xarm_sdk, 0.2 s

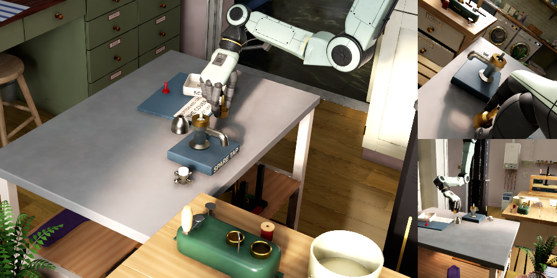R 477 152 64, -7 0 -100, -8 100 0, 17, tips 20 31 148, 20 80 150, 8 54 76, -14 51 68. Base. Camera -597 1517 1029, 54 -66 -52, -76 -65 5
arm.set_servo_cartesian([476.8, 152.3, 64.3, 179.9, -3.8, -175.2])
arm.set_gripper_position(123)
arm.move_thumb(19.7, 31.2, 148.3)
arm.move_index(20.2, 79.7, 150.0)
arm.move_middle(8.5, 54.2, 75.9)
arm.move_ring(-14.2, 51.4, 67.6)
base.move(0.0, 0.0, 0.0)

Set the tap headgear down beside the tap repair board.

arm.set_servo_cartesian([477.7, 147.9, 39.7, 180.1, -3.6, -177.7])
arm.set_gripper_position(11)
arm.move_thumb(20.8, 46.0, 144.4)
arm.move_index(23.2, 63.6, 145.9)
arm.move_middle(8.5, 53.8, 76.1)
arm.move_ring(-14.3, 51.4, 67.5)
base.move(-0.1, 0.0, 0.0)
